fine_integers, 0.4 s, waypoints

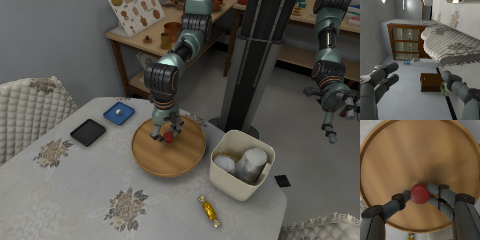R 491 -228 85, 0 0 -100, -87 49 0, 26, tips 0 -23 145, 12 20 146, -12 20 146. L 417 232 220, 100 5 -4, -4 0 -100, 75, tips 0 47 145, 12 -46 147, -12 -46 147. Base. Camera 852 -51 611, -62 -23 -75, -33 94 -1
49073,-22823,8453,-15811,27141,36,2570,0,-2310,14504,1152,1964,14604,-1152,1975,14623,41743,23199,21979,-12598,12028,-11549,7545,0,4697,14518,1152,-4558,14670,-1152,-4559,14670,0,0,0

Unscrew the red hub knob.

49054,-22782,8741,-18052,25721,54,1015,0,196,13404,1151,152,13898,-1152,72,13924,41724,23206,21984,-12599,12034,-11543,7563,0,4703,14514,1151,-4563,14646,-1151,-4563,14646,-17,-7,3
